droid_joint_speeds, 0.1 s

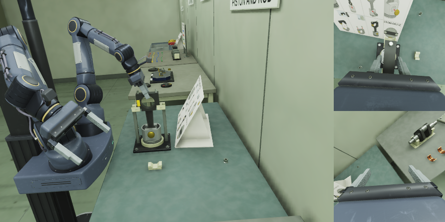R joints 57 -42 -5 136 38 42 126, 253 -397 325, 73 -18 -66, -46 -84 -29, 110. L joints -21 -3 6 126 -35 50 44, 362 154 273, 38 -1 -93, 0 -100 1, 44. Torso joints 493. Base. Camera 472 -968 631, -2 93 -37, 100 -1 -8

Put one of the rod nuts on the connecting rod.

[0.00, 0.01, 0.01, 0.00, 0.00, -0.01, 0.00, 0.00, -0.06, -0.11, 0.03, -0.38, 0.31, 0.49, -0.40, 0.64, 0.000, 0.000, 0.000, 0.00]
